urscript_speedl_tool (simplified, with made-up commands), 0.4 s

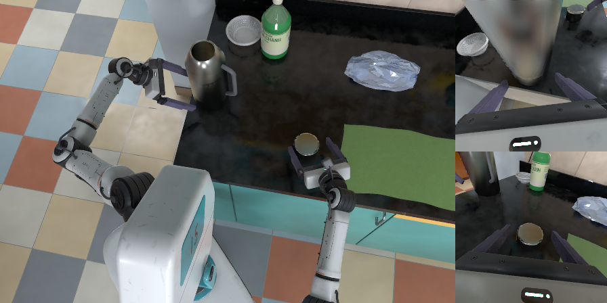R 186 1210 510, -20 53 83, 97 0 23, 112. L -209 1215 735, 70 71 10, 14 0 -99, 128. Camera 1279, -6 92 38, 100 6 0

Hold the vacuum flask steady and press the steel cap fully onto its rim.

right: speedl(in_tool([-0.033, 0.002, 0.090, 0.00, 0.00, 0.00]), a=5)
right: rq_move(32)
left: speedl(in_tool([0.050, 0.003, 0.078, 0.01, 0.00, -0.01]), a=5)
left: rq_move(0)
